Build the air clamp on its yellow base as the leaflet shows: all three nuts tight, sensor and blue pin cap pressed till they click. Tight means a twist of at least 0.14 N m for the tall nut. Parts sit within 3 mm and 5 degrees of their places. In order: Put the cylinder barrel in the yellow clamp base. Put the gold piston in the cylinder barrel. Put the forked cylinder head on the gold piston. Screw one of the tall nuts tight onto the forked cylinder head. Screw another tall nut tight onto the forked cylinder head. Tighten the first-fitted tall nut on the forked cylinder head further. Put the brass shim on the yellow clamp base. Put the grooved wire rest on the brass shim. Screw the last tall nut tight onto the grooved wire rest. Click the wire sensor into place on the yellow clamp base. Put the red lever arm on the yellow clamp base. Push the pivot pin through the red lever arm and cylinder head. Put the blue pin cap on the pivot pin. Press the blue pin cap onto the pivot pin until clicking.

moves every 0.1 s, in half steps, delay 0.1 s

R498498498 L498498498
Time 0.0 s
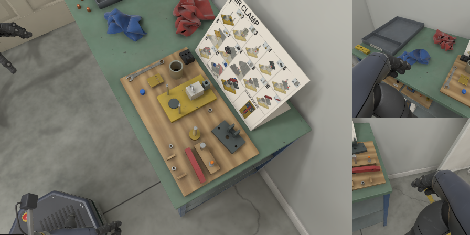C568 R445687254504592538598504479096t515488623i521606624m504606625r487607622l472604602e437668171 L384669368555583493482504402096t515512623i521394624m504394625r487393622l472396602e291675364

R498494498 L498494498
R498484498e500486500 L498484498e502486500
R498472498e500472500 L498472498e500472500
R498460498e500462502 L498458498e502460502
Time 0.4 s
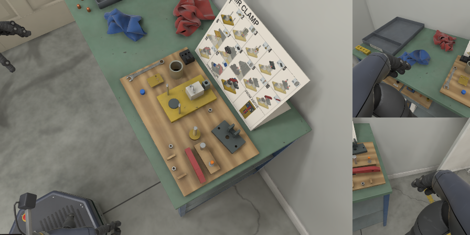C568 R445685254504592538598504480096t515488623i521606624m504606625r487607622l472604602e436667171 L385667368555583493481504402096t515512623i521394624m504394625r487393622l472396602e291674364

R498450498e501458504 L498450498e506456501
R498456500e502460502 L498456498e504460501
R498460500e500462502 L498460498e502460502
R498466498e500468500 L498466498e500466500
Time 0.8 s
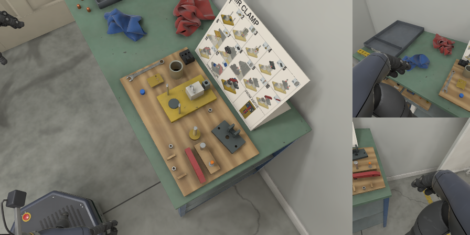C568 R445675254504592538598504479096t515488623i521606624m504606625r487607622l472604602e437658171 L385657368555583493481504402096t515512623i521394624m504394625r487393622l472396602e291664364

R498468498e500470500 L498468498e502468502
R498468498e500468500 L498468498e502468500
R498468498e500468500 L498466498e502468500
R498468498e500470500 L498468498e502468502
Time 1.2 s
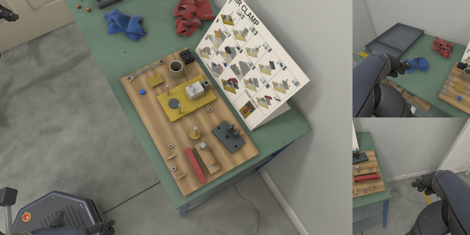C568 R445668254504592538598504480096t515488623i521606624m504606625r487607622l472604602e437650171 L385650368555583493481504402096t515512623i521394624m504394625r487393622l472396602e291657364

R498466498e502468500 L498466498e502468500
R498462498e500462500 L498462498e500462500
R498464498e500464500 L498462498e500464500
R498466498e500468500 L496464497e502466502
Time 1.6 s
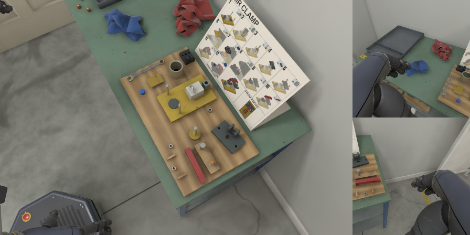C568 R445660254504592538598504480096t515488623i521606624m504606625r487607622l472604602e437643171 L385642368555583493481504402096t515512623i521394624m504394625r487393622l472396602e291649364

R498470498e500470500 L498468498e502468502
R498480498e500476498 L498480498e498478500
hold
hold
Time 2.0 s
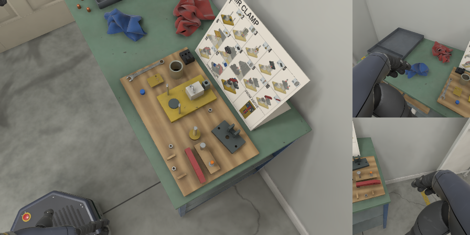C568 R445655254504592538598505480096t515488623i521606624m504606625r487607622l472604602e437636171 L384637368555583493481504402096t515512623i521394624m504394625r487393622l472396602e291642364

hold
hold
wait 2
Re510524515
Re516542528
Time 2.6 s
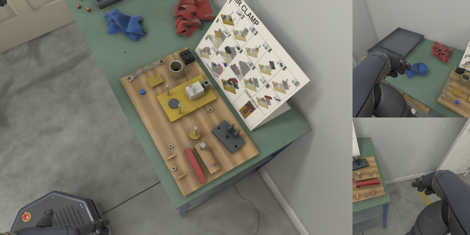C568 R445655254504592538598504479096t515488623i521606624m504606625r487607622l472604602e436636171 L384637368555583493481504402096t515512623i521394624m504394625r487393622l472396602e291642364

Re513536524
hold
hold
hold
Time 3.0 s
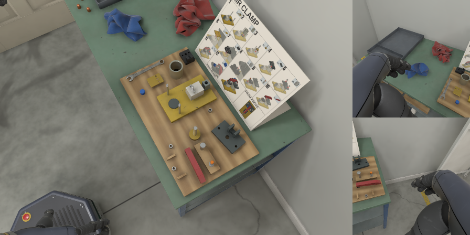C568 R445655254504592538598505480096t515488623i521606624m504606625r487607622l472604602e439643175 L385637368555583493481504402096t515512623i521394624m504394625r487393622l472396602e291642364

hold
B504501500
B511503499
B519506499
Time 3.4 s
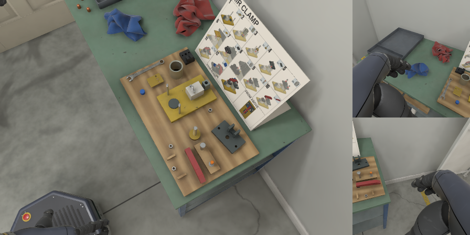C568 R445654254504592538598504480096t515488623i521606624m504606625r487607622l472604602e439642175 L384637368555583493482504402096t515512623i521394624m504394625r487393622l472396602e291642364

B526508499
B533510499
B539512498
B544513498
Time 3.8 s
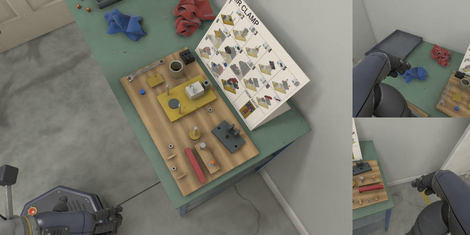C568 R453655262504592538598504479096t515488623i521606624m504606625r487607622l472604602e447642183 L393637376555583493481504402096t515512623i521394624m504394625r487393622l472396602e300642373

B548514498
B551515498
B553516497
B555516497
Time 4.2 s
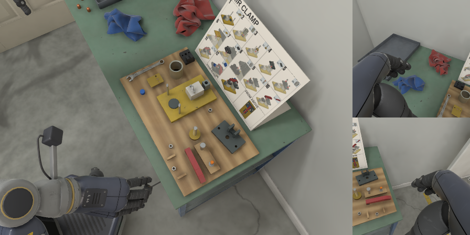C568 R468655278504592538598504479096t515488623i521606624m504606625r487607622l472604602e462642199 L409637392555583493481504402096t515512623i521394624m504394625r487393622l472396602e315642389

B555516497
B555516498
B553516498
B551515498
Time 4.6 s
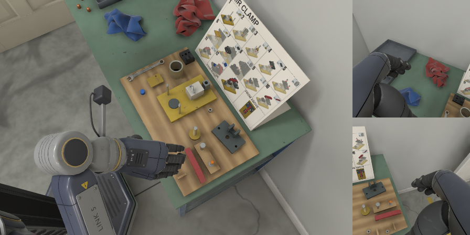C568 R486655295504592538597505478096t515488623i521606624m504606625r487607622l472604602e479642216 L428637410555583492480504402096t515512623i521394624m504394625r487393622l472396602e334642408

B547514498
B542513498
B537511498
B532509498
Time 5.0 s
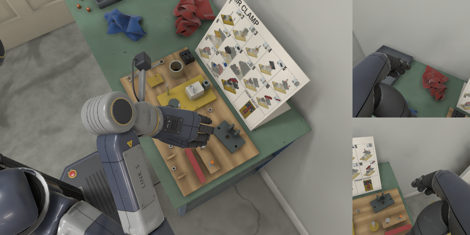C568 R502655311505592538597505477096t515488623i521606624m504606625r487607622l472604602e494642231 L444637426555583492479504402096t515512623i521394624m504394625r487393622l472396602e350642424

B525507499
B517505499
B510503499
hold
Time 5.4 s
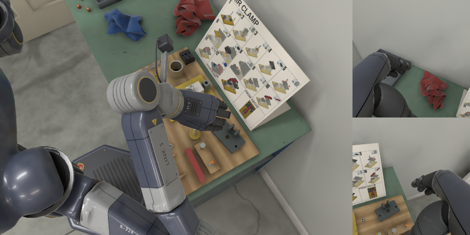C568 R510655319505592538597505477096t515488623i521606624m504606625r487607622l472604602e502642239 L454637434555583491479504402096t515512623i521394624m504394625r487393622l472396602e359642432

hold
hold
hold
hold
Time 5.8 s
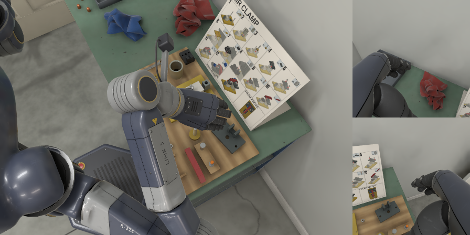C568 R510654318505592538597504477096t515488623i521606624m504606625r487607622l472604602e502642240 L453637434555583492479504402096t515512623i521394624m504394625r487393622l472396602e360642433

hold
hold
hold
hold
